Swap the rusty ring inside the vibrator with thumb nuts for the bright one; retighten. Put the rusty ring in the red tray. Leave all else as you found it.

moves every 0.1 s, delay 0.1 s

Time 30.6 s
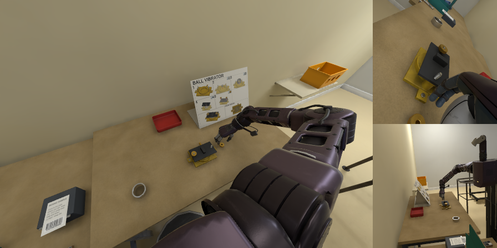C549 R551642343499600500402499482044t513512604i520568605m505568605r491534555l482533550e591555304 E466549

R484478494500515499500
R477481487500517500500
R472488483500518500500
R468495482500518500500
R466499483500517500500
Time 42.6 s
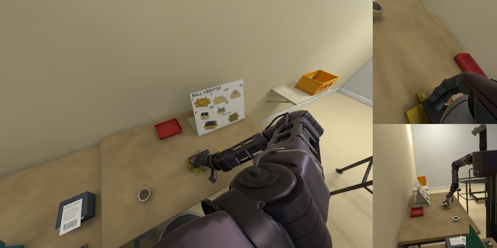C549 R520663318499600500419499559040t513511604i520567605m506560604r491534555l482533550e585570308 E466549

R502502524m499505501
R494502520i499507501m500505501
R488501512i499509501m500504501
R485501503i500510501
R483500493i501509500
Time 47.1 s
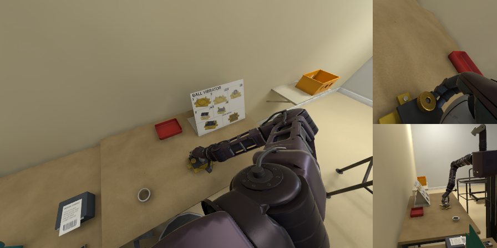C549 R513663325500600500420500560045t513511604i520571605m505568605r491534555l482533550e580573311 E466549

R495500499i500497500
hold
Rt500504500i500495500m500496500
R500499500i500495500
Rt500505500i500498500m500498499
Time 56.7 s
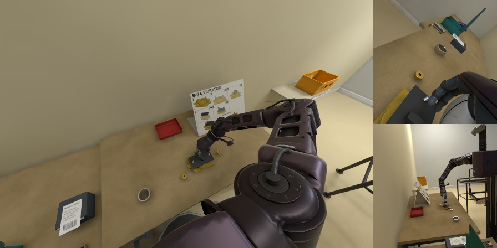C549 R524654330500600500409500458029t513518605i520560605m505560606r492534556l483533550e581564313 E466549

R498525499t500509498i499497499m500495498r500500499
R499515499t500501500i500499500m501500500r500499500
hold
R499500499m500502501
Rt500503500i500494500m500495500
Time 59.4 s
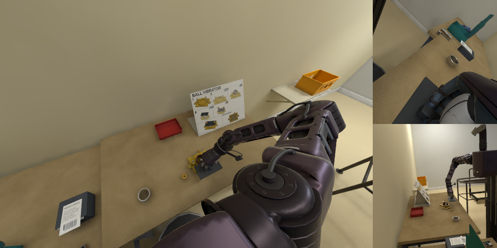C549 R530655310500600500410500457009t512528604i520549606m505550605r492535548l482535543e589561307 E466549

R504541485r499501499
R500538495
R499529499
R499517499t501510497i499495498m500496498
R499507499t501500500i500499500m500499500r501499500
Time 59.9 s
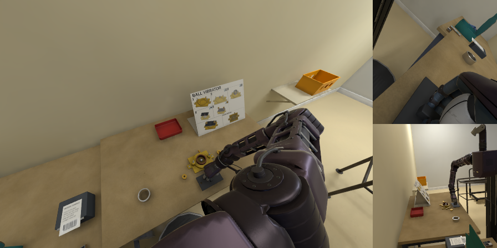C549 R533673304500600500410500457009t512528604i520549606m505550605r491536547l482535542e584571309 E466549

R499501500t500498500i500502500m500502500
Rt500496500i500504500m500504500
Rt500496500i500505500m500505500
hold
Rt500499500i500503500r500499502l500500502
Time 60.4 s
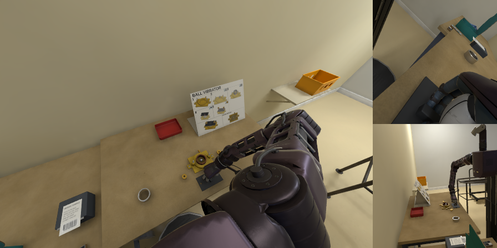C549 R533673304500600500410500457019t512523604i520555606m505555605r492535547l482535542e584572309 E466549

Rm500501500r500499505l500499503
Rl501498505
Rl501497504
Rr499501503l500499504
Rr499501503l500500503
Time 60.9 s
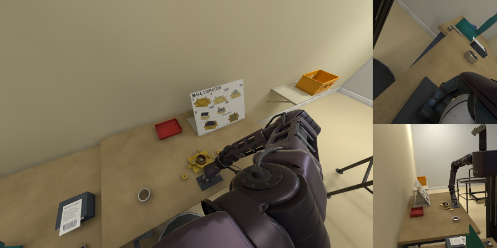C549 R533673304500600500410500457021t512523604i520556606m505556605r492534552l482533548e584572309 E466549

Rl500500501
Rr500500502l500500501
hold
Re504503495
Re507505491
Re507506490
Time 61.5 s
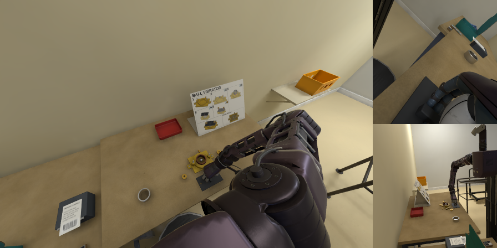C549 R533673304500600500410500457021t512523604i520556606m505556605r492534555l482533550e585573307 E466549

Re506505491
Re507505490
Re507507489
Re507506489
Re506507489
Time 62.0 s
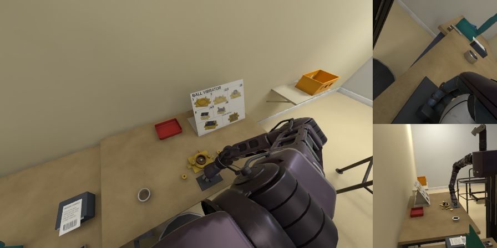C549 R533673304500600500410500457021t512523604i520556606m505556605r492534555l482533550e587575303 E466549

Re506508488
Re506509487
Re506510485
Re506511484
Re506513482
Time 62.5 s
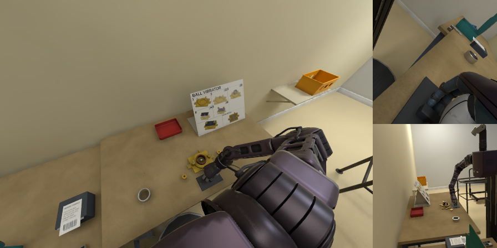C549 R533673304500600500410500457021t512523604i520556606m505556605r492534555l482533550e591580296 E466549

Re505516479
Re504518476
Re503521473
Re500525470
Re497527468
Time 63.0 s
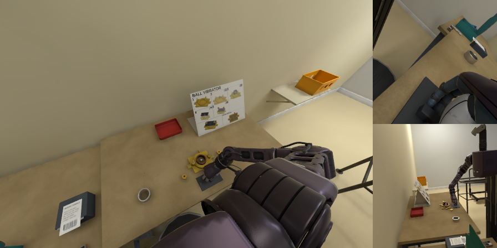C549 R533673304500600500410499457021t512523604i520556606m505556605r492534555l482533550e593590283 E466549

R499496500t500492500i500508500m500509500e496523471
R499486500500501499500t500480500i500520500m500520500e502506483
R499475500500504499500t500476500i500524500m500524500e509490493
R498471501500510500500e513481496
R497473503500515500500
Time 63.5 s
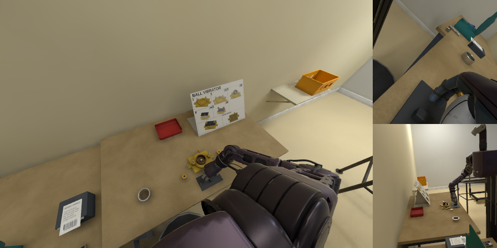C549 R533667304500600500408500460061t512503605i520577606m505576606r492534555l482533550e595591275 E466549

R495475508500517500500
R493479514500518500500
R491485520500518500500
R490492523500518500500
R489496525500517500500
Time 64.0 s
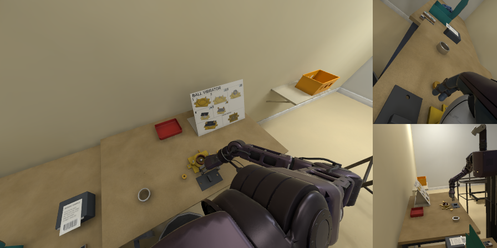C549 R530657311500600500401500489071t512498604i520581606m505581605r492534555l482533550e597588274 E466549

R489499526500517500500
R489500526500517500500
R489501525501518500500
R489502525501518500500
R490508523501517500500
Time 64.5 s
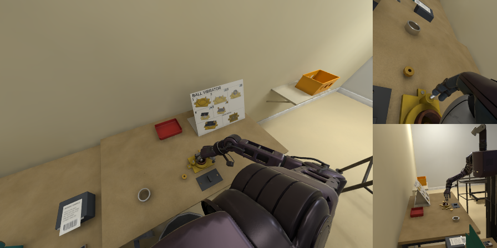C549 R526656323500600500402500519071t512498604i520581606m505581605r492534555l482533550e592595276 E466549

R493518518500513500500
R495527511500509500500
R497528504
R498524500
R499513500
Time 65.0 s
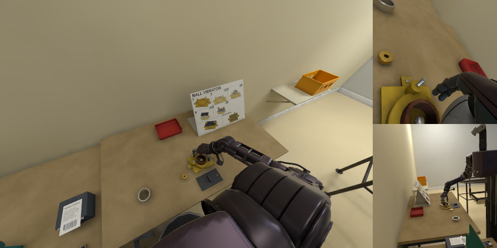C549 R523667330500600499407500536071t512498604i520581606m505581605r492534555l482533550e585603275 E466549

hold
hold
Rt500506500i500497500m500495500
hold
Ri500497499m500495500
Rt500505500i500497499m500495500
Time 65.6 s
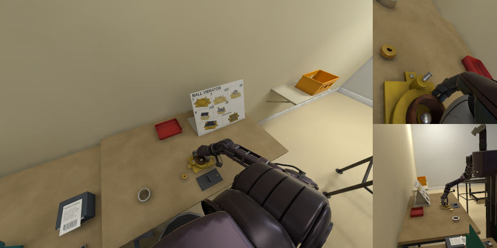C549 R523669330500600500407500536063t512503604i520578606m505577605r492534555l482533550e585604275 E466549

Rt500505500i500496500m500495500
R499500499t500502500i500494500m500495500
Rt500499500i500494500m501500500
Ri500495500
Rt500507500i500499500m500498500
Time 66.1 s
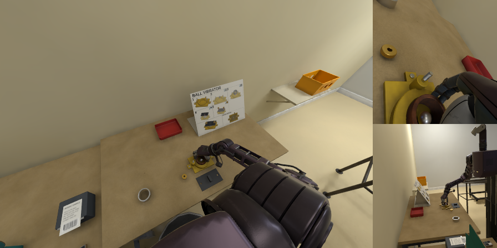C549 R523669330500600500407500535057t512503604i520573605m505573605r492534555l482533550e585604275 E466549

Rt501515499i500497500m500494499r500500498l501500498
Rt501521499i500494500m500491499
Ri499493500r500500498
Ri499491500m500490499r500500498l501500498
Rt501518498i499490500r500500498
Rr500500498l500500498
Rr500500498l500500498
hold
R499499500r500500498l500500498
R499491500
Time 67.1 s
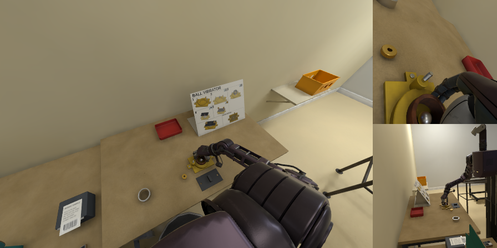C549 R523669330500600500406500535054t512506604i520573605m505572605r492534550l482533545e585604275 E466549

R499480500r500501498l500501498
R497465503500504500500
R493454506500510500500
R482458518500514500500e491508506
R470473531500516500500r500501499l500501500e465531511
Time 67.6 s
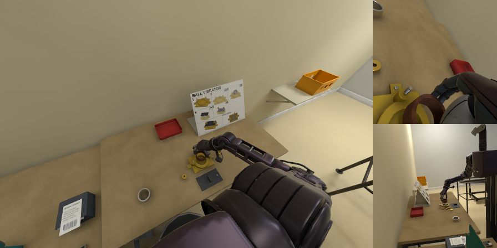C549 R520653333500600500411500546054t512506604i520572605m505572606r492535548l482534543e586602276 E466549

R461484542500517500500e441545516
R457489545500518500500e436538522
R457491545500518500500e439524528
R458491545501518500500e435517527
R459491544501517500500e426514522
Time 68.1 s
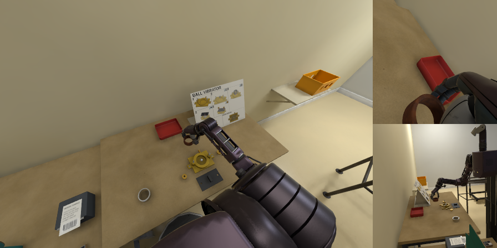C549 R501647355500600499429500570054t512506604i520572605m505572606r492536548l482535543e557617287 E466549

R458491544501517500500e420508520
R461492541501516500500e426498519
R474494526501510500500e453494513
R489497510e481496506
hold
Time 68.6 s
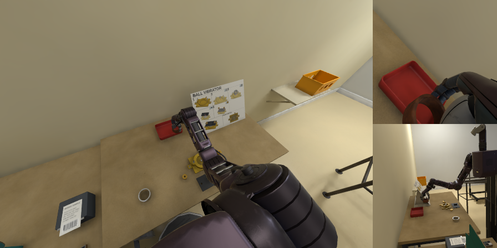C549 R487645371499600499445500584054t512506604i520572605m505572606r492536548l482535543e529618295 E466549

R501499498
hold
hold
hold
hold
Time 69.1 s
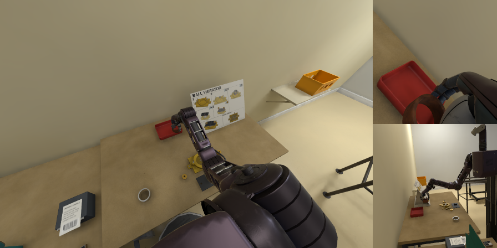C549 R487645372499600500445500584054t512506604i520572605m505572606r492536548l482535543e529618295 E466549

R500498498
hold
hold
hold
R490498509500499499500
R480497520500497499500
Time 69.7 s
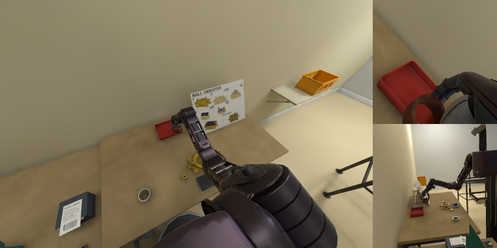C549 R487645372499600500445500584054t512506604i520572605m505572606r492536548l482535543e529618295 E466549

R470496531500495499500
R466495535500494500500
R469495532500495500500
R476495524
R486496513501499500500
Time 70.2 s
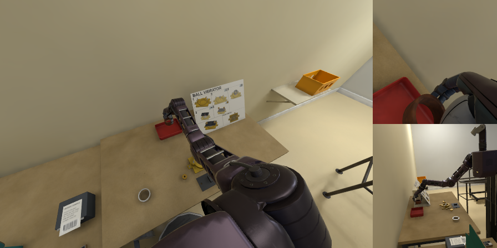C549 R472644388500600499439501579054t512506604i520572605m505572606r492536548l482535543e516603310 E466549

hold
hold
hold
hold
R499501499
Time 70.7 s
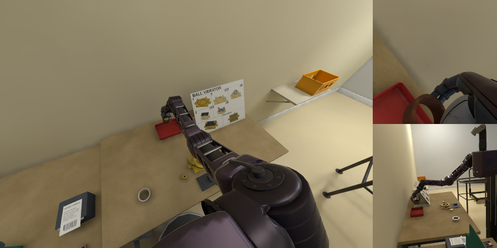C549 R471643389500600500438500579054t512506604i520572605m505572606r492536548l482535543e514602312 E466549

R500507499e500508501
R500515498e501517501
R500523498t502519498e501523500
R500525499e500522500
R500524499e499522500
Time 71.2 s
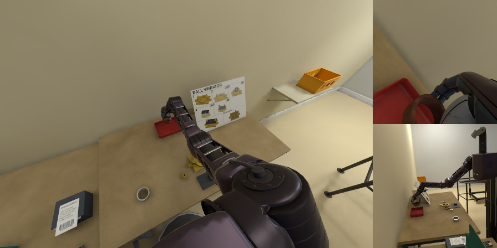C549 R471644389500600500438501579054t513506604i520572605m505572606r492536548l482535543e514601312 E466549

R500521499e500522501
R499519498e500522501
R500516498e501521501
R500510499e500517501
hold
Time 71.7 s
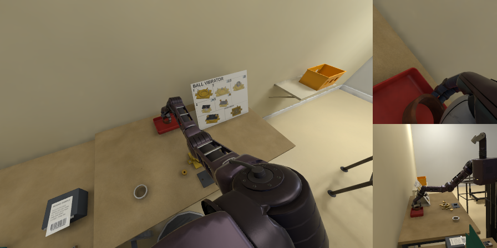C549 R471644389500600500438501579054t513506604i520572605m505572606r492536548l482535543e514602312 E466549

hold
hold
hold
hold
R500509498
R499519498
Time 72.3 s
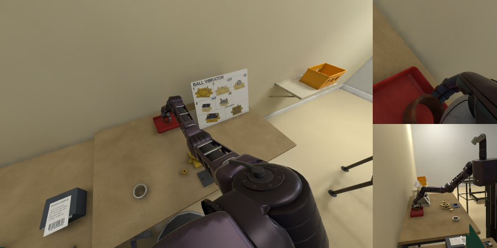C549 R471643390500600500438500579054t513506604i520572605m505572606r492536548l482535543e514601312 E466549

R499522498
R499518498t500514499i499493500m500493499
R500509498t500505500i500498500m500498500
Rt500499500i500501500m500501500
Rt500497500i500503500m500503500
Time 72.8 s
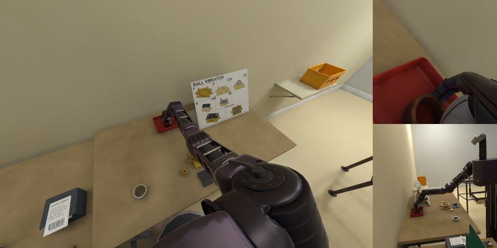C549 R470652389500600500438500579055t513505604i520573605m505573606r492536548l482535543e513602312 E466549

Rt500495500i500505500m500505500
R500500499
Ri500502500r500500501l500500501
Rt500499500r500499504l500499503
R500497499t500498500i500502500m500502500r500499503l500499502
